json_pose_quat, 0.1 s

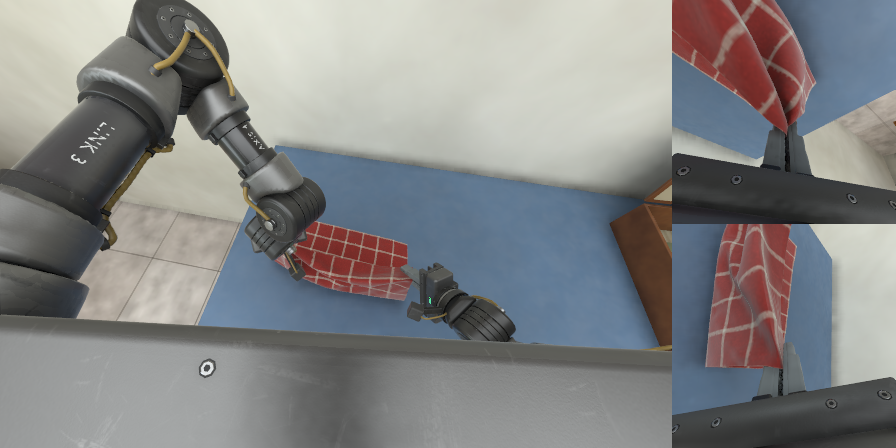R 348 -153 140, 68 44 -59, 58 18 80, 2. L 413 151 156, 40 14 -91, -34 94 0, 2. Base. Head 3 60. Camera 117 3 754, 50 3 -87, 5 -100 0
{"right": {"position": [0.348, -0.153, 0.140], "rotation": [0.184, 0.491, 0.744, 0.414], "gripper": 0.002}, "left": {"position": [0.413, 0.151, 0.156], "rotation": [0.214, -0.166, 0.962, 0.038], "gripper": 0.002}, "base": [0.000, 0.000, 0.000], "head": [0.051, 1.048]}

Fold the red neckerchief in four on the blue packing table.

{"right": {"position": [0.365, -0.157, 0.135], "rotation": [0.183, 0.490, 0.745, 0.415], "gripper": 0.003}, "left": {"position": [0.431, 0.146, 0.153], "rotation": [0.227, -0.166, 0.959, 0.041], "gripper": 0.000}}
